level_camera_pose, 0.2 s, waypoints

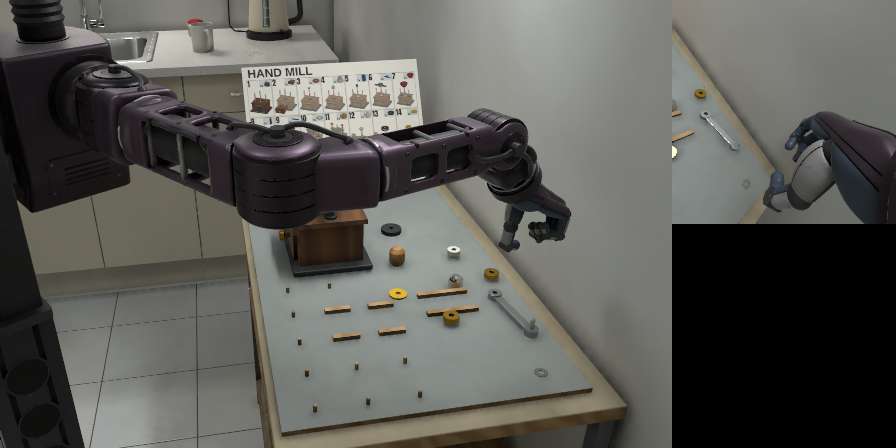R 259 443 778, -1 100 1, 88 1 47, 18, tips 14 18 90, 14 61 91, 5 37 62, -8 34 55, -18 33 50. Base. Camera 656, 0 46 89, 100 0 0
R565611445499600501588501547018t500500500i500500500m500500500r500500500l500500500 B500500500

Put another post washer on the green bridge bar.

R565611445500600500588500547018 B495474514
